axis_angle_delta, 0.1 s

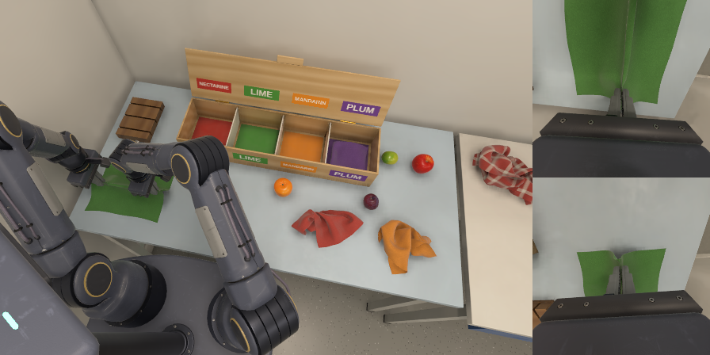R 378 226 48, 0 0 -100, -100 -3 0, 3. L 373 409 48, 0 0 -100, -100 -3 0, 2. Base. Camera 40 -208 1003, 42 8 -90, 18 -98 0

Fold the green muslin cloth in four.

right position: -0.1 0.0 1.9; rotation: -0.94 0.19 0.28 0.2; gripper: 0.6
left position: -0.1 -0.1 1.9; rotation: 0.66 0.10 -0.75 0.3; gripper: 0.4
